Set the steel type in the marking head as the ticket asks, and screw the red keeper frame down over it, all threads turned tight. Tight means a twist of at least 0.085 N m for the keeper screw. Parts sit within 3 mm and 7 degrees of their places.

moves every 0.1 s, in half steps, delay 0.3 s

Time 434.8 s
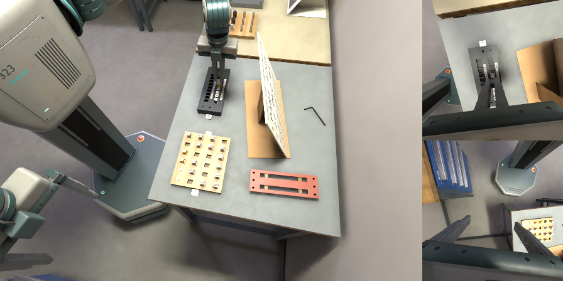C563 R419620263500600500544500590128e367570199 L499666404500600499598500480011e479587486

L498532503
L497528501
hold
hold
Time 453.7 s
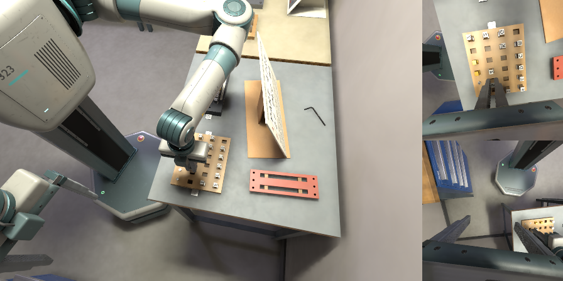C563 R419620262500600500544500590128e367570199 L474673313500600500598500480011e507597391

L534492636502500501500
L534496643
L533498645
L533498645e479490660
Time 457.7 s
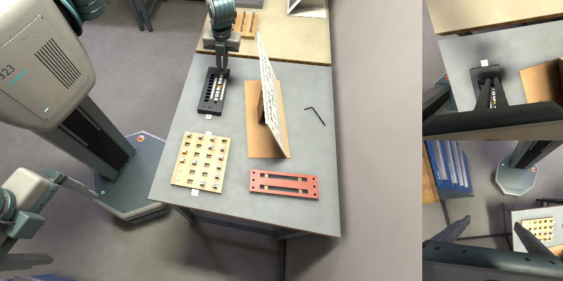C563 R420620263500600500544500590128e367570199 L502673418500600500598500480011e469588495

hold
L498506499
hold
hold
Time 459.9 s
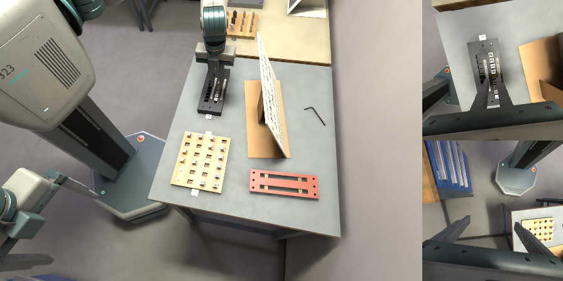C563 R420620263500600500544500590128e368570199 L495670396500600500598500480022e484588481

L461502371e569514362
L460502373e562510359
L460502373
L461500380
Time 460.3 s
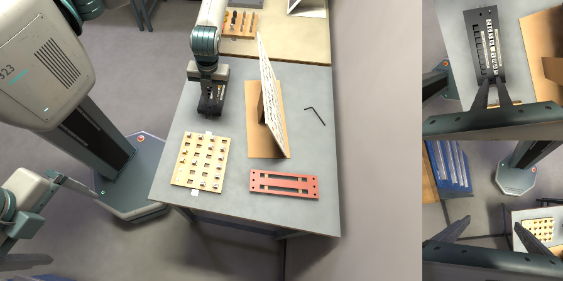C563 R419620263500600500544500590128e367570199 L489670376500600500598500480022e497591462

L465502392
L471504415
L481510440
L488516464
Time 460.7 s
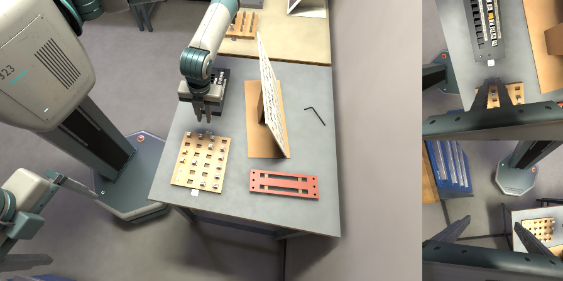C563 R419620263500600500544500590128e367570199 L484671356500600500598500480022e506592439

L494522484
L496520495
L497514501
hold
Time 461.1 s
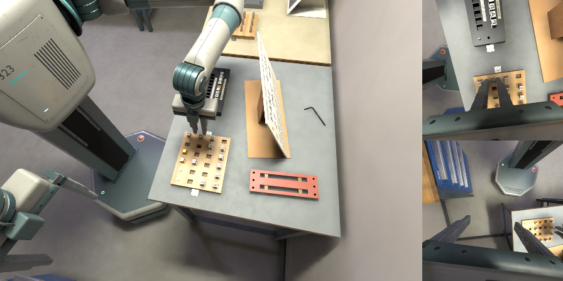C563 R419620263500600500544500590128e367570199 L480672346500600500598500480022e508595426

hold
hold
hold
hold
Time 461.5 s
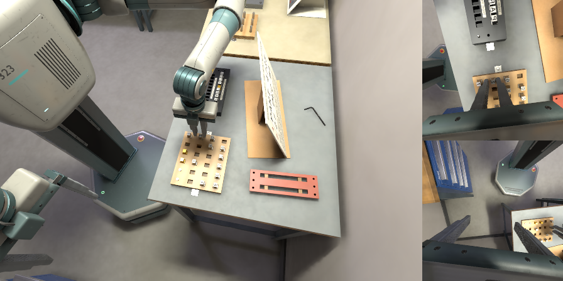C563 R419620263500600500544500590128e367570199 L480675346500600500598500480022e508597425

hold
L501498503
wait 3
L499514502
L499528502
L499532502
L499524502
hold
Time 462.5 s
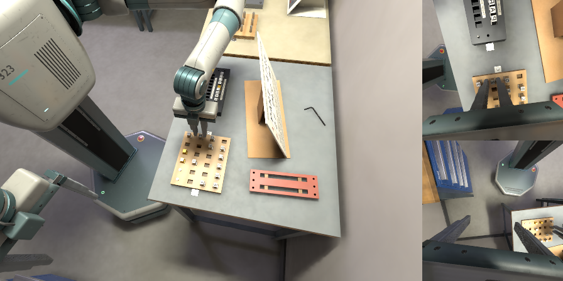C563 R419620263500600500544500590128e367570199 L481675346500600500598500480022e508597426

hold
hold
L499500502500500500486
hold
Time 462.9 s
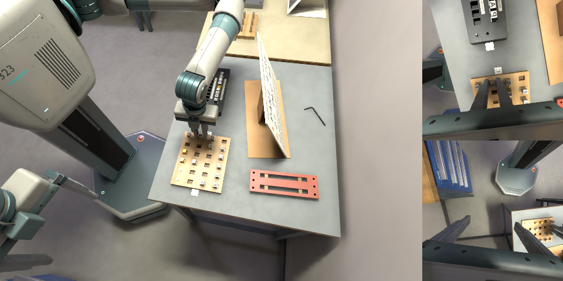C563 R419620263500600500544500590128e367570199 L481680346500600500598500480022e508600425

L499498502
hold
L499496502500500500496
L499484502
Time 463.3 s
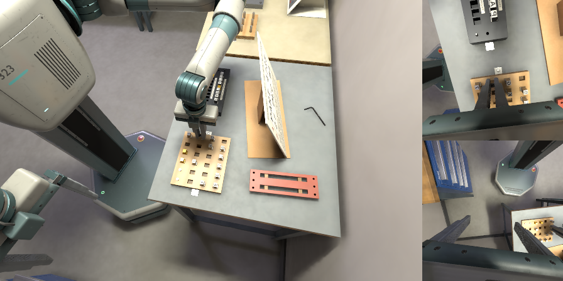C563 R419620263500600500544500590128e367570199 L481680346500600500598500480011e508600425

L499466502500500500504
L498444506e504462505
L499430513
L501432536
L505444563
L510462599
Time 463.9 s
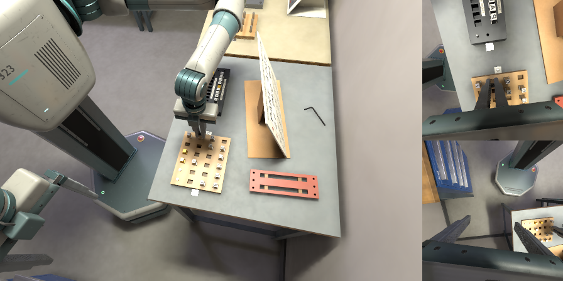C563 R419620263500600500544500590128e367570199 L481676346500600500598500480011e508597426

L512480626
L514492645
L514496649
L511498635e433490642
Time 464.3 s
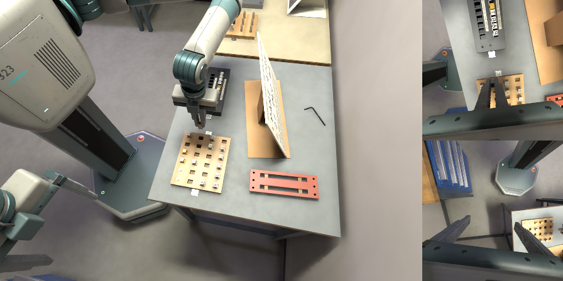C563 R419620262500600500544500590128e367570199 L481667354500600500598500480011e507591434

L509498612e438486619
L506502580
L504506550
L501520524
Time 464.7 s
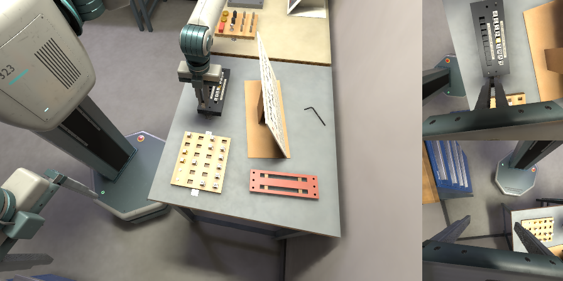C563 R419620263500600500544500590128e367570198 L484666376500600499598500480011e498590460

L500530512
L500534504
L499526502
L497516501
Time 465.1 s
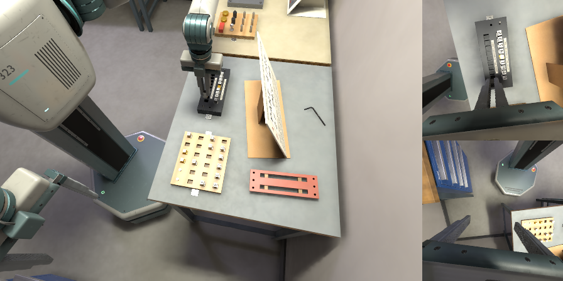C563 R419620263500600500544500590128e367570199 L485667386500600500598500480011e492589470

hold
hold
hold
hold
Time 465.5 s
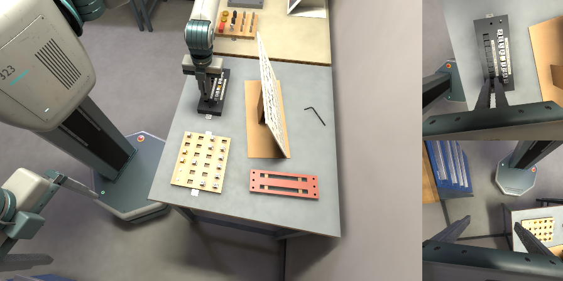C563 R420620263500600500544500590128e367570199 L485672387500600500598500480011e492591470

hold
L500502500
L498508499
L498514499
L498516499
L500518500
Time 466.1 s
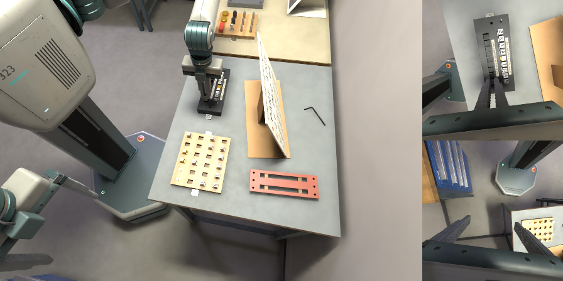C563 R419620263500600500544500590128e367570199 L485672387500600500598500480011e492591470

L499518502
L499514502
hold
hold
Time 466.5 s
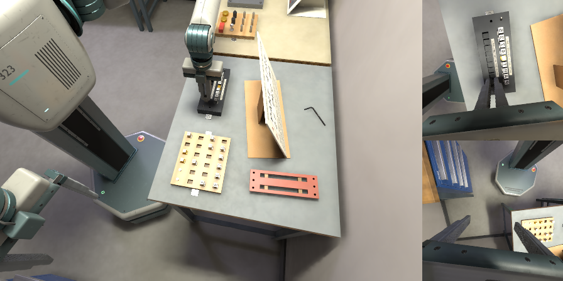C563 R419620263500600500544500590128e367570199 L485675386500600500598500480011e492593470

hold
hold
L497498501500500500511
hold
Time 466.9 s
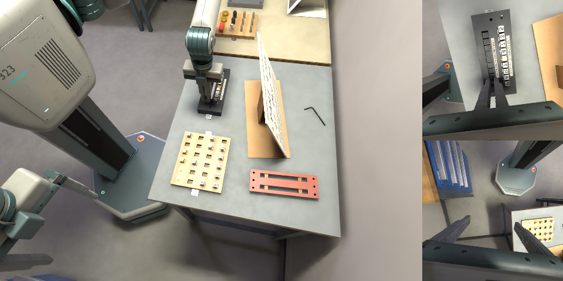C563 R419620263500600500544500590128e367570199 L485677387500600500598500480011e492594470

hold
hold
L500488500
L500472500
L497460493
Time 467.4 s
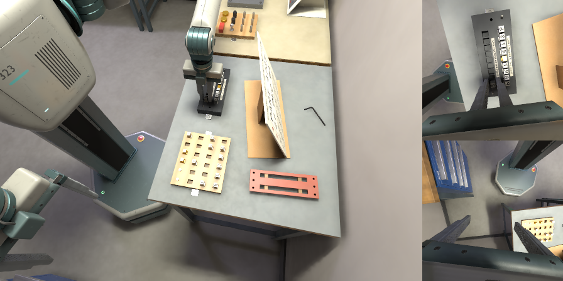C563 R419620263500600500544500590128e367570199 L485677387500600500598500480022e492594470

L490454482
L479464458
L470478428
L460492406e560504391
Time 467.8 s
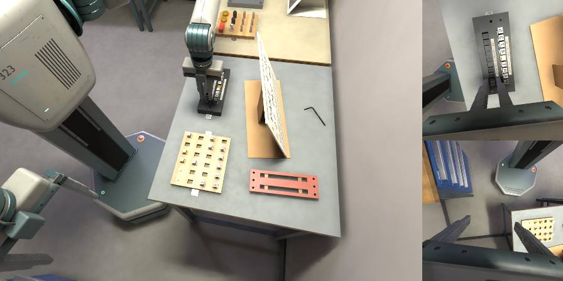C563 R419620263500600500544500590128e367570199 L485673386500600500598500480022e492592470

L455500393
L452502389
L452504386
L453504392
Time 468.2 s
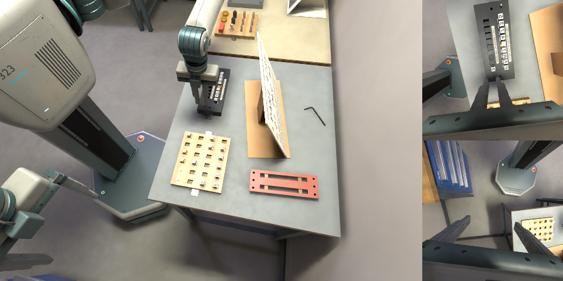C563 R420620263500600500544500590128e367570199 L481670375500600500598500480022e498592460

L456504401
L465508421
L475512443
L484518466
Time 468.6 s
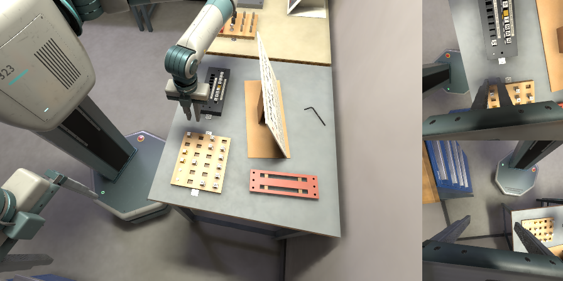C563 R419620263500600500544500590128e367570199 L474670358500600501598500480022e506594438

L491522485
L496520495
L498514499498500499500
L499506502
